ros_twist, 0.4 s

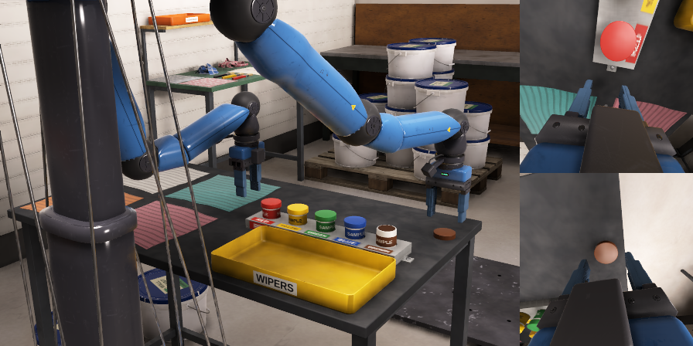R 647 -377 910, 0 0 -100, 0 -100 0, 66. L 476 101 937, 0 0 -100, -100 0 0, 50. Base. Camera -801 -908 1485, 76 58 -30, 60 -80 -3

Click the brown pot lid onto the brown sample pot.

right_twist: {linear: {x: -0.002, y: 0.002, z: -0.049}, angular: {x: 0.00, y: 0.00, z: 0.00}}
right_gripper: {position: 0.066}
left_twist: {linear: {x: 0.000, y: 0.000, z: 0.000}, angular: {x: 0.00, y: 0.00, z: 0.00}}
left_gripper: {position: 0.050}
cmd_vel: {linear: {x: 0.000, y: 0.000}, angular: {z: 0.000}}
